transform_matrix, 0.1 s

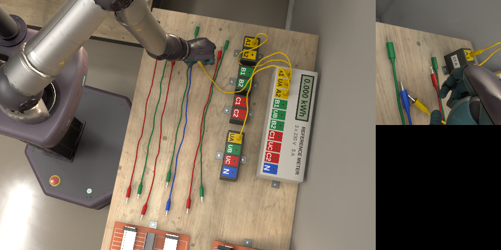R 423 295 44, 17 -16 -97, 69 72 0, 10, tips 17 29 106, 18 65 108, 7 43 74, -10 40 66, -21 39 60. Base. Camera 540 -175 1435, -7 19 -98, 96 28 -2
matrix: -0.702 0.693 0.165 0.423 0.673 0.721 -0.164 0.295 -0.233 -0.004 -0.972 0.044; gripper: 0.010; thumb: 0.017 0.029 0.106; index: 0.018 0.065 0.108; middle: 0.007 0.043 0.074; ring: -0.010 0.040 0.066; little: -0.021 0.039 0.060
base: 0.000 0.000 0.000

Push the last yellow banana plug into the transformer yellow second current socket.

matrix: -0.731 0.682 -0.022 0.424 0.682 0.732 0.009 0.298 0.022 -0.008 -1.000 0.023; thumb: 0.017 0.029 0.107; index: 0.017 0.065 0.108; middle: 0.007 0.044 0.073
